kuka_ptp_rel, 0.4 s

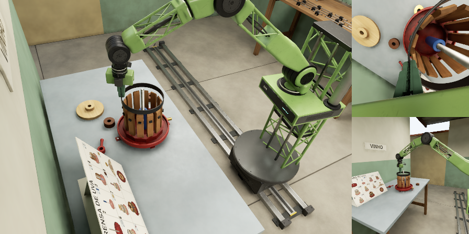R joints 0 48 71 0 60 -69, 1031 -4 1020, 1 -1 -100, -94 35 -1, 3. Torso joints 638. Base. Camera 1133 938 1819, -26 -66 -70, -95 31 7

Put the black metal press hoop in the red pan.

PTP_REL {A1 0.00, A2 -0.02, A3 1.13, A4 -0.11, A5 -2.09, A6 0.09}
GRIP(0.0)
